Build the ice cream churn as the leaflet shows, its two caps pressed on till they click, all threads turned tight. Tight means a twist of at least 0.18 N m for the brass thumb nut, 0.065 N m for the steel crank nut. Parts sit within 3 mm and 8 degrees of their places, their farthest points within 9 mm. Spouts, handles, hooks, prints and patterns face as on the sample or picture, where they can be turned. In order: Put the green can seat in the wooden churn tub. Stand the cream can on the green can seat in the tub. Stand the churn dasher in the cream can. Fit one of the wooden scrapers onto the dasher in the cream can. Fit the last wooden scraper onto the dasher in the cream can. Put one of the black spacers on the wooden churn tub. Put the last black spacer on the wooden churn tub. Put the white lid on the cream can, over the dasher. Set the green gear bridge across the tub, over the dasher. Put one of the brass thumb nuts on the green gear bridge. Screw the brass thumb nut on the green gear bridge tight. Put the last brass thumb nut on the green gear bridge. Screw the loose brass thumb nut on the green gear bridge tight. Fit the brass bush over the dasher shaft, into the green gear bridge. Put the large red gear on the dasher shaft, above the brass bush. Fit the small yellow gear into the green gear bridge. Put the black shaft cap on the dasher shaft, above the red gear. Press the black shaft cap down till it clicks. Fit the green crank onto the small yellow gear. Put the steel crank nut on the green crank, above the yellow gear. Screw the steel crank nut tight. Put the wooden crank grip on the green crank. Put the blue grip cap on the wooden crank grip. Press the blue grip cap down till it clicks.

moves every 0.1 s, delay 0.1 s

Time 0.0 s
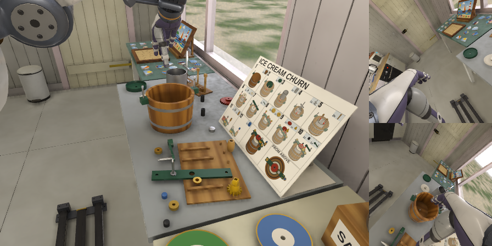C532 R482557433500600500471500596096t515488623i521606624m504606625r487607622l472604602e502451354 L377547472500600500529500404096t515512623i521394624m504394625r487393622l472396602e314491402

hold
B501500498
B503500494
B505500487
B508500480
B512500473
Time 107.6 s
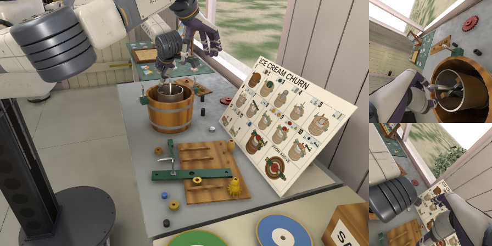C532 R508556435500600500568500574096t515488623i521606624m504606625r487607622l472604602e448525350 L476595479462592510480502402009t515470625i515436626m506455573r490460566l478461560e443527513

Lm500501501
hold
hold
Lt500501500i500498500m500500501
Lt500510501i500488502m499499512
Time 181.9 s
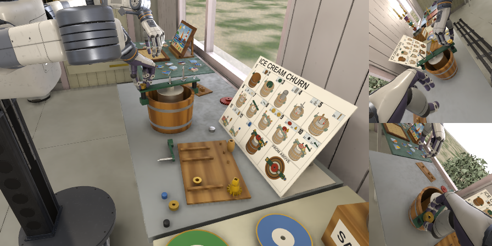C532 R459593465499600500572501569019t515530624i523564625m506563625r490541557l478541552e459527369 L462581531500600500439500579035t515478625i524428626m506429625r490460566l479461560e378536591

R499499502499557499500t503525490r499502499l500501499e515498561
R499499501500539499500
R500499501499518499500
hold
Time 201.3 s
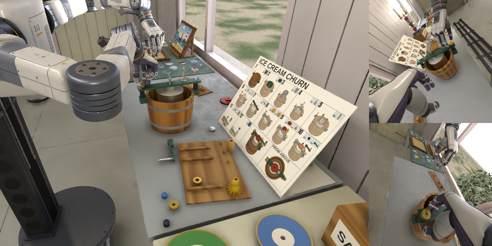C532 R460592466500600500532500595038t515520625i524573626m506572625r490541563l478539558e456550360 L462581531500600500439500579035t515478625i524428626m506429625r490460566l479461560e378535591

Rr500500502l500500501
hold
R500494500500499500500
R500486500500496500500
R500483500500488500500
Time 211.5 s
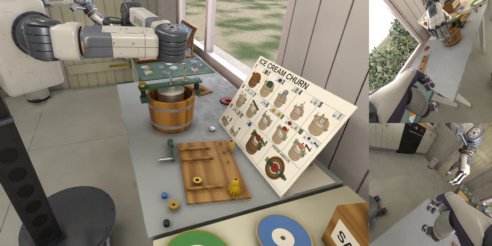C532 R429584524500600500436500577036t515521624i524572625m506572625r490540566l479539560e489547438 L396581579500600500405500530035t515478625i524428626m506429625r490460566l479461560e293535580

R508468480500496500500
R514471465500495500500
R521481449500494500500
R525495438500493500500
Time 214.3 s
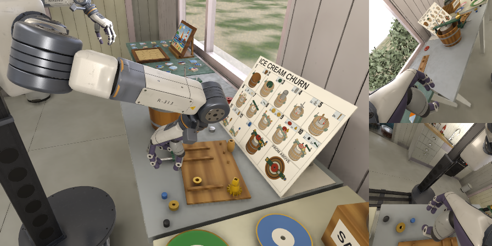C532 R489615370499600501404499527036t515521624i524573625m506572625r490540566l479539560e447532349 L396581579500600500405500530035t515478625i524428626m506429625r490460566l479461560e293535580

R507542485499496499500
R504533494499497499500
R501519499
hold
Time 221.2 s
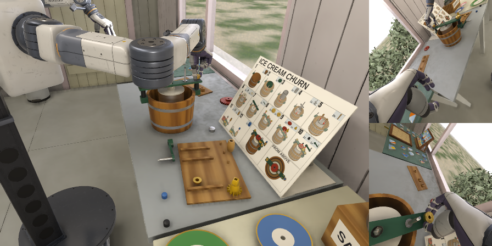C532 R511592487500600500536500593022t515528624i524564626m506565626r490543556l478542551e481544384 L396581579500600500405500530035t515478625i524428626m506429625r490460566l479461560e293535580

Rt500496500i500504500m500504500
Rt500497500
R500500500i500503500r500499502l500499501
Ri500502500r500499506l501498505
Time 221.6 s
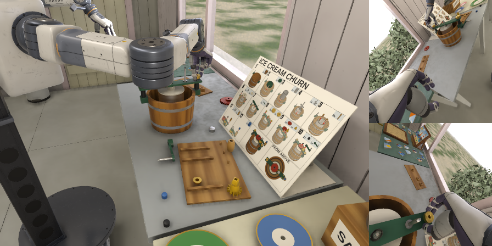C532 R511592486499600499539501592030t515524624i524569626m506570626r490542556l478542551e481544385 L396581579500600500405500530035t515478625i524428626m506429625r490460566l479461560e293535580

Rr500499505l500499504
Rl501498504
Rr500500502l500499504
Rr500500502l501499504
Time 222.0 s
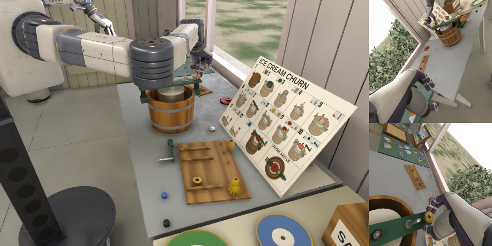C532 R511592486499600499538501592031t515524624i524570626m507570626r490540562l478539556e481544385 L396581579500600500405500530035t515478625i524428626m506429625r490460566l479461560e293535580

Rr500500502
Rr500500502
R497499506r500500502
R493499514501500499500r500500502
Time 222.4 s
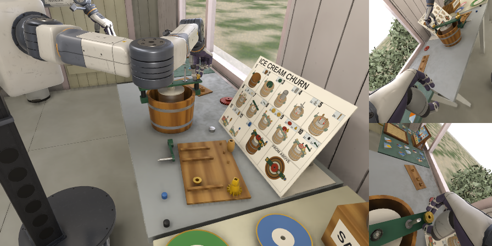C532 R511592486499600499538501592031t515524624i524570626m507570626r490540564l479539559e481544385 L396581579500600500405500530035t515478625i524428626m506429625r490460566l479461560e293535580

R493499521
R497499522
R505500520t501503500
R513500516
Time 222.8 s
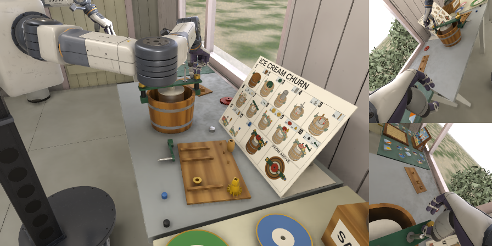C532 R509591494500600500538500592035t516520625i524570626m507570626r490540566l479539559e484545391 L396581579500600500405500530035t515478625i524428626m506429625r490460566l479461560e293535580

R519500507t499505500
R522500498t497505499
R519501489t495503499
R513502482t494499500
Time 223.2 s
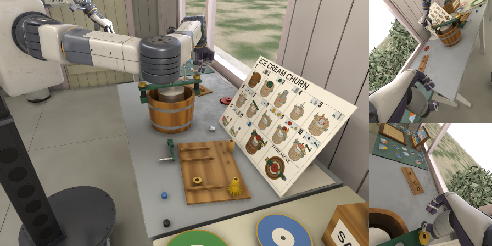C532 R516591496500600500538500592026t518529624i524570626m507570626r490540566l479539559e485546393 L396582579500600500405500530035t515478625i524428626m506429625r490460566l479461560e293535580

R504502479t494496500
R495502478t496493501
R487501484t499490502
R482501491t501490502
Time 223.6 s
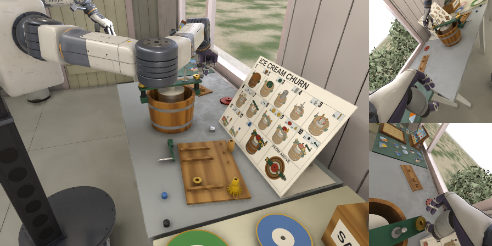C532 R516591489500600500538499592026t511529623i524570626m507570626r490540566l479539559e483546389 L396581579500600500405500530035t515478625i524428626m506429625r490460566l479461560e293535580

R480500501t504492501
R482501509e502497504
R489500516t505499500
R497500519t502503500
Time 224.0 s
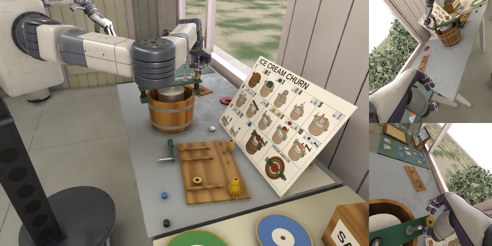C532 R509592491500600500538500592037t514519625i524570626m507570626r490540566l479539559e483545388 L396581579500600500405500530035t515478625i524428626m506429625r490460566l479461560e293535580

R506500518t502504500
R513501514t501506500
R519501506t500507499
R521501499t496507499
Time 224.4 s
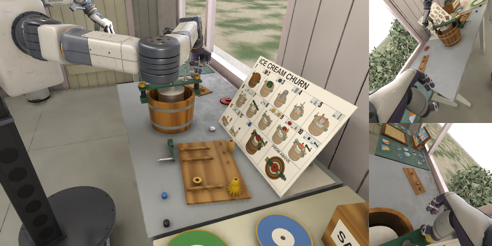C532 R512592497500600500538500592032t520523625i524570626m507570626r490540566l479539559e485545394 L396581579500600500405500530035t515478625i524428626m506429625r490460566l479461560e293535580

R519501489
R513501482t493499500
R504501478
R495502478t496493501
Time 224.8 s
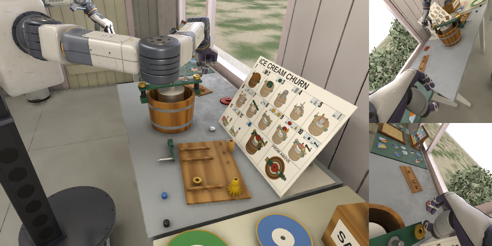C532 R518591492500600500538499592023t514532623i524570626m507570626r490540566l479539559e484545391 L396582579500600500405500530035t515478625i524428626m506429625r490460566l479461560e293535580

R486502484t498491502
R481501491t500490502
R480500501t503492501
R483500510t505495501
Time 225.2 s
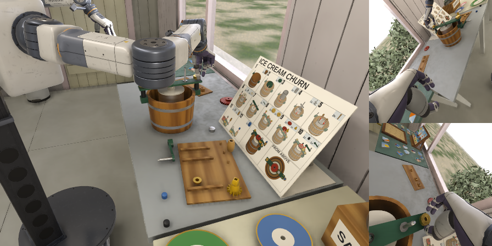C532 R513592488500600500538499592033t510523624i524570626m507570626r490540566l479539559e482545386 L396581579500600500405500530035t515478625i524428626m506429625r490460566l479461560e293535580

R489500516t505498500
R497501519t503502500
R506501518
R513500514t501505500
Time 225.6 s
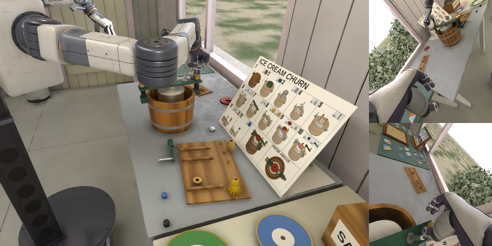C532 R510592494500600500538500592037t516518625i524570626m507570626r490540566l479539559e484546391 L396581579500600500405500530035t515478625i524428626m506429625r490460566l479461560e293535580

R518500507t499507499
R521500499t497507499
R519501489t494505499e498497494
R514502482t493500500e496494488
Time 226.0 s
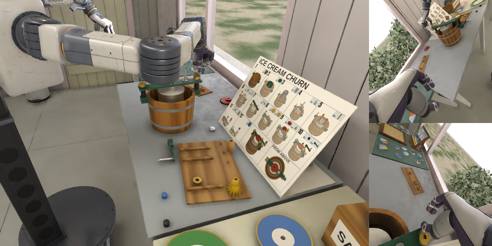C532 R515592496500600500538500592028t520528624i524570626m507570626r490540566l479539559e485546394 L396582579500600500405500530035t515478625i524428626m506429625r490460566l479461560e293535580

R506502476t493496500e493496482
R498502473t495493501
R487501479t498491501
R479500489t500492501
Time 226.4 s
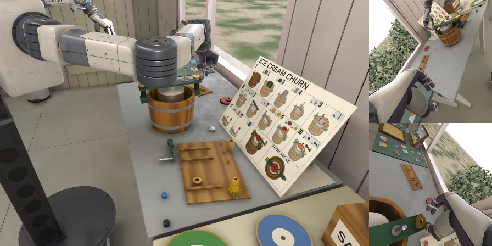C532 R516592487500600500539500592030t512526624i524570626m507570626r490540566l479539559e482545386 L396581579500600500405500530035t515478625i524428626m506429625r490460566l479461560e293535580

R481500498t503497501
Rt503500501
hold
Rt501501500
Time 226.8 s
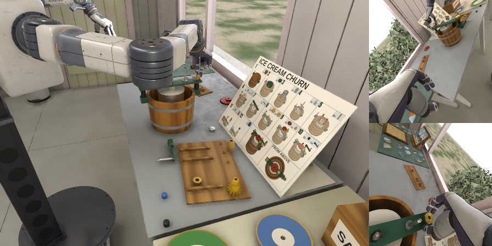C532 R511592487501600500538499592032t514523625i524570626m507570626r490540566l479539559e481545384 L396581579500600500405500530035t515478625i524428626m506429625r490460566l479461560e293535580

hold
R498500502
R494500510
R492500517499499501500
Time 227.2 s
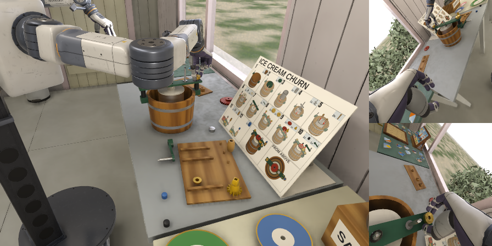C532 R510592488500600500538500592032t515523625i524570626m507570626r490540566l479539559e481545385 L396581579500600500405500530035t515478625i524428626m506429625r490460566l479461560e293535580

R495500521
R502499520
R510499517t501504499
R516500512t500505499
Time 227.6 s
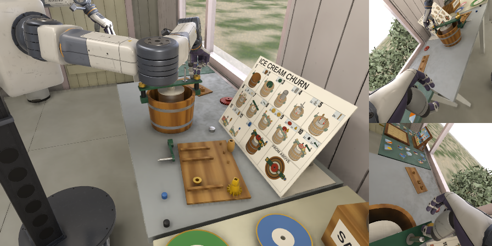C532 R509592494499600499538501593035t516520625i524570626m507570626r490540566l479539559e484545390 L396581579500600500405500530035t515478625i524428626m506429625r490460566l479461560e293535580

R520500503t498506499
R521501494t495504499
R517501485t494501500
R509502480t494497501
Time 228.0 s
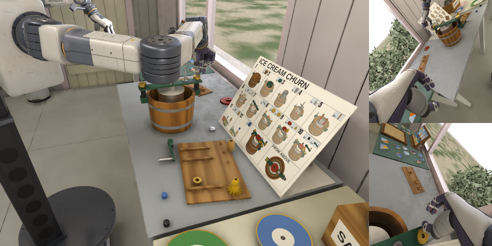C532 R517592495499600500538501593025t517530623i524570626m507570626r490540566l479539559e485546393 L396582579500600500405500530035t515478625i524428626m506429625r490460566l479461560e293535580

R499502478t495494501
R491502481t497491501
R484501488t500490501
R480500496t502492502
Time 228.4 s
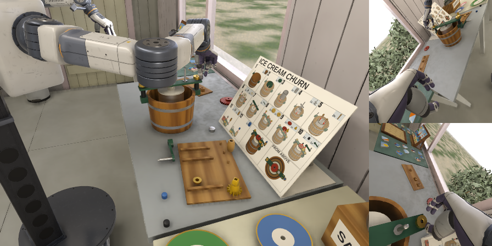C532 R516592489500600500538501593029t510527623i524570626m507570626r490540566l479539559e483546388 L396581579500600500405500530035t515478625i524428626m506429625r490460566l479461560e293535580

R481500505t504494501
R485500512t505498501
R493501518t504501500e506499513
R501501519t502504500e507498516
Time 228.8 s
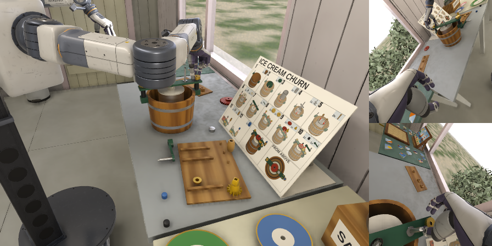C532 R509592492499600499538501593036t514519625i524570626m507570626r490540566l479539559e483546389 L396581579500600500405500530035t515478625i524428626m506429625r490460566l479461560e293535580

R510500516
R516500511t500506499
R520500503t498506499
R521500494t495506499
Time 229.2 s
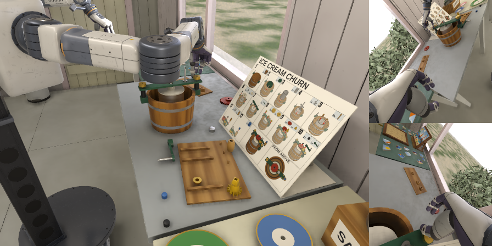C532 R513592497499600500538501593031t520525624i524570626m507570626r490540566l479539559e485545394 L396581579500600500405500530035t515478625i524428626m506429625r490460566l479461560e293535580

R517501485t493502500
R510502479t493498500
R500502478t495494501
R490502480t497492501
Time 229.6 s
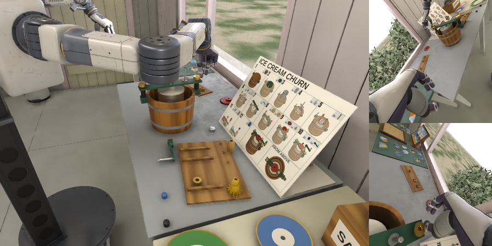C532 R517592491499600500538501593025t512531623i524570626m507570626r490540566l479539559e484545390 L396581579500600500405500530035t515478625i524428626m506429625r490460566l479461560e293535580

R482501485t500491501
R480501490500500500500t502490501
R485500495t505491502
Rt504495501
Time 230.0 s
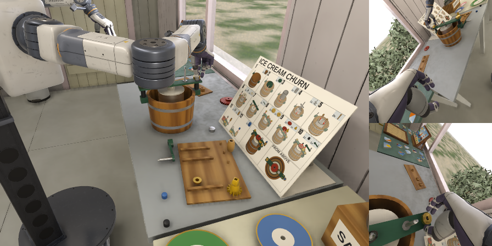C532 R511592487500600500538500593034t513521624i524570626m507570626r490540566l479539559e481545385 L396581579500600500405500530035t515478625i524428626m506429625r490460566l479461560e293535580

R500500499t502501500
Rt501504500
hold
hold
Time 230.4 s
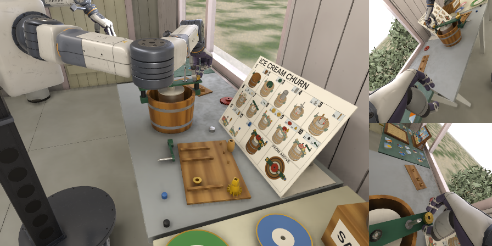C532 R511593487500600500538500593032t515523625i524570626m507570626r490540566l479539559e481545385 L396581579500600500405500530035t515478625i524428626m506429625r490460566l479461560e293535580

hold
R499500500
hold
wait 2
R492499508500481500500
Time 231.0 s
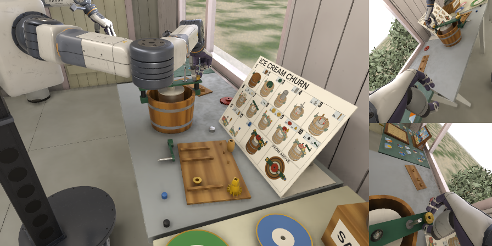C532 R511592487500600500538500593032t515524625i524570626m507570626r490540566l479539559e481545385 L396581579500600500405500530035t515478625i524428626m506429625r490460566l479461560e293535580

R485499517500461499500
R485500522500448499500
R491501521500447500500
R499500515500447501500e515506546
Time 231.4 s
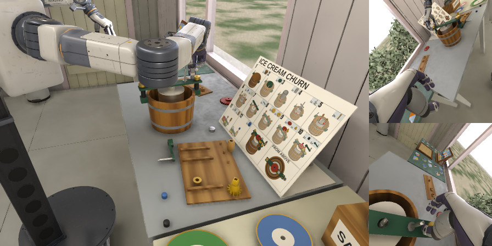C532 R506592493501600499482501598036t517519625i524570626m507570626r490540566l479539559e485547394 L396581579500600500405500530035t515478625i524428626m506429625r490460566l479461560e293535580

R506500510501446500500t497506499e513506549
R514500503501446500500t494509498e511502552
R518501495500446500500t490507498
R516501483500446500500t488503499
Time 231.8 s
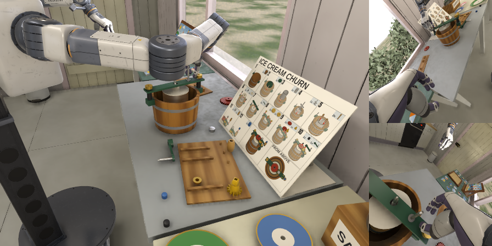C532 R509592494500600500424500564026t524529623i524570626m507570626r490540566l479539559e489549412 L396581579500600500405500530035t515478625i524428626m506429625r490460566l479461560e293535580

R510500474500449500500t486498500
R505500478499465500500t486493501
R503500488t489490501
Rt494491501
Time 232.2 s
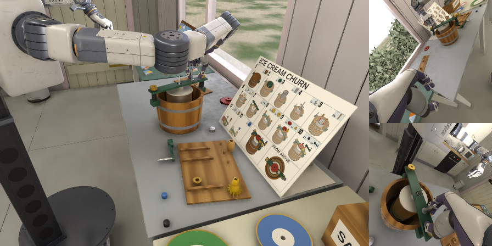C532 R511592487500600501403499523026t512530623i524571626m507570626r490540566l479539559e490549419 L396581579500600500405500530035t515478625i524428626m506429625r490460566l479461560e293535580

Rt497492500i500498499
Rt499493500i500497499
Rt500487500i500504499m500507499
Rt501488500i500505499
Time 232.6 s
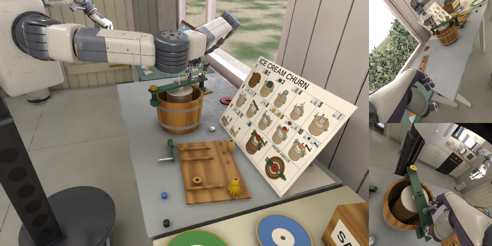C532 R511592487500600500402500522038t510519624i524573625m507571626r490540566l479539559e490549420 L396581579500600500405500530035t515478625i524428626m506429625r490460566l479461560e293535580

Rt503494501i500505500m500505500
Rt505502500i500502500
R500498500t504504500
R499494501t503504500i500499500
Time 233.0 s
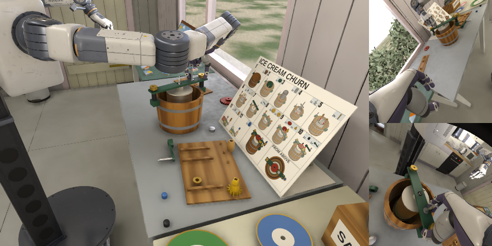C532 R511592487500600500402500522047t514515624i524577625m507576625r490540566l479539559e490548420 L396581579500600500405500530035t515478625i524428626m506429625r490460566l479461560e293535580

R500490504
R501489506
R504490509
R508493511
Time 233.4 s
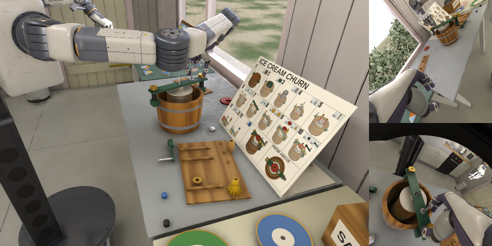C532 R511589488500600500402500522044t515517624i524576625m507576626r490540566l479539559e490547422 L396581579500600500405500530035t515478625i524428626m506429625r490460566l479461560e293535580

R511497511t500502500m500498499
R513500508t500506500i500497500m500496499r500500499l500501499
R512501505500499499500t500501500i500499500m500499500r499500500l500501500
Rt500505500i500497500m500497500r500500499l500500499
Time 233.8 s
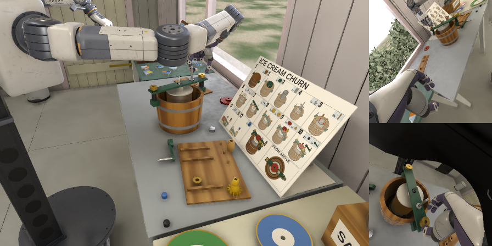C532 R516588492500600500402500522038t515521624i524575625m507574625r490540565l479539559e490546430 L396581579500600500405500530035t515478625i524428626m506429625r490460566l479461560e293535580

Rt500498500i500500501m500501500r500500501l500500501
Rm500501500
hold
R500501500t500500501i500498499
R501506499500501501500t500507500i500495499m500497500r500500499l500500499
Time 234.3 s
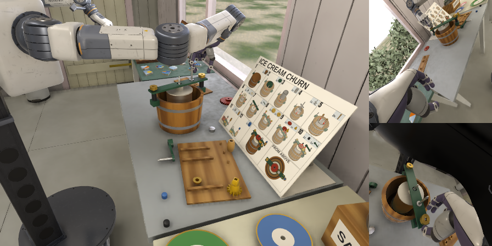C532 R516588492501600500402501521040t515519624i524574626m507574625r490540566l479539560e490546430 L396581579500600500405500530035t515478625i524428626m506429625r490460566l479461560e293535580

R501510499t500502500i500498500m500498500r500499500l501500500
R501512499t500508498i499496499m500496499r500500499l500500499e500501499
R501509500t500505500i500495500m500495500r500500501l500500501
R501506500t500510500i500489500m500489500
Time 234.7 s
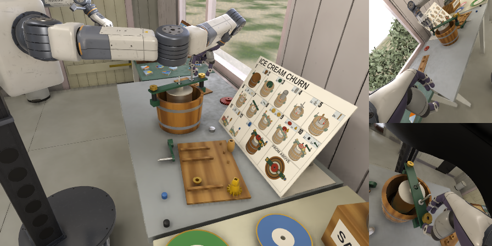C532 R517591492500600500402500522028t515527624i523569625m507570624r490540566l478539559e490547430 L396581579500600500405500530035t515478625i524428626m506429625r490460566l479461560e293535580

R500504500t500508501i500490501m500490501
Rt500503499i500500499m500500499r500500499l501500500
R501503499500504500500t502517494i498496497m499496497r500500497l501500497
R501503499500522500500t503530487i498490495m499491494
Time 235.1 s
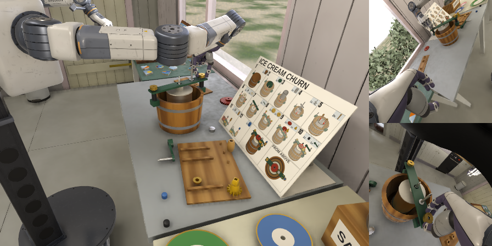C532 R517592492500600500402500522023t515528625i524565625m507566625r490540566l479539560e490547430 L396581579500600500405500530035t515478625i524428626m506429625r490460566l479461560e293535580

R500502500500543500500t504531486i498487495m499488494r500500497
R499501500500558500500t504531487i498483495m499485494r500500497l500500497
R499500500500562500500r500500497e493500434
R499501500500563500500m500485495r500500497
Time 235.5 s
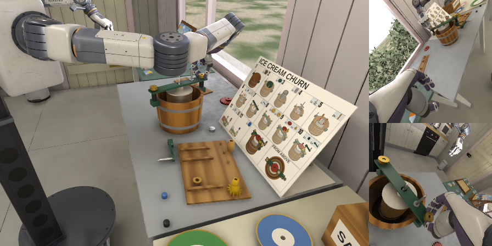C532 R517592491500600499435501576019t513531623i524565625m505566624r490540561l479539555e489549410 L396581578500600500405500530035t515478625i524428626m506429625r490460566l479461560e293535580

R500501501501561500500r500500497l501501498
R501501501501558499500
R502501501501554499500t510531486i497487495m499483493r500501497l500501498
R502501501501551499500
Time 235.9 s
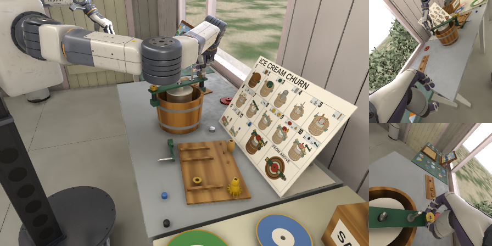C532 R516592491500600499504501600018t508532623i524561624m507567625r490540558l479540553e485546394 L396581579500600500405500530035t515478625i524428626m506429625r490460566l479461560e293535580

R503501501501550500500t514531487l500501498e496492488
R503500500500548499500
R504500500500533499500t517531486i498491496m498482492r499501499l500501499
R503500499500517499500
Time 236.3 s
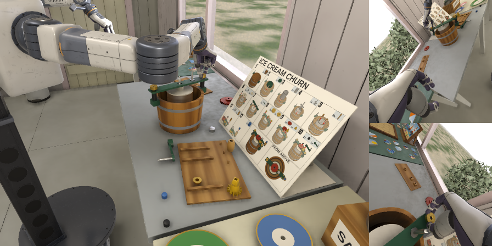C532 R516592492500600500557501582016t506532623i523559623m508568625r490541557l479542551e484544391 L396581579500600500405500530035t515478625i524428626m506429625r490460566l479461560e293535580

Rt520531486i498493498m497480492r500502499
R502500499500502500500
hold
Rt512518494i499495498m499488496
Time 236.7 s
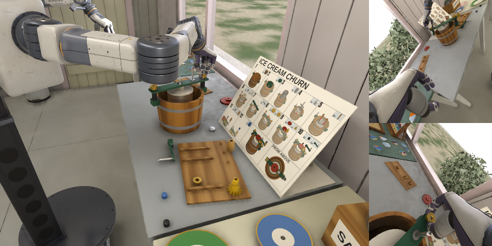C532 R516592492500600500560500580017t507532623i523559624m507568625r490543556l478542551e484544391 L396581579500600500405500530035t515478625i524428626m506429625r490460566l479461560e293535580

Rt501502500i500499500m501499500r500499500
Rt499498500i500502500m501502500
Rt500497500i500504500m500504500
Rt503489500i500511500m500509500r500499502l500499501
Rt507487501i500515501m499509500r500497503l501498503
